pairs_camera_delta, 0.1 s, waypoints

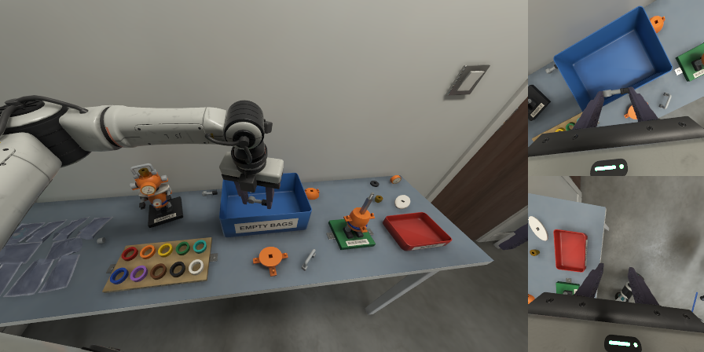R 518 165 341, 0 77 64, 12 64 -76, 58. L -19 71 496, 5 59 80, 97 16 -17, 59. Base. Head 13 40. Camera 523, 0 -77 -64

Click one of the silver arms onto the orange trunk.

R: position x=+0 y=-1 z=+0 rotation rx=+0.5 ry=+0.6 rz=-0.4 | L: position x=+84 y=+4 z=-13 rotation rx=-0.1 ry=+18.8 rz=+15.1 grip=-10 | base forward=+0 left=+0 turn_left=+0.0 | head pan=+0.3 tilt=+0.0
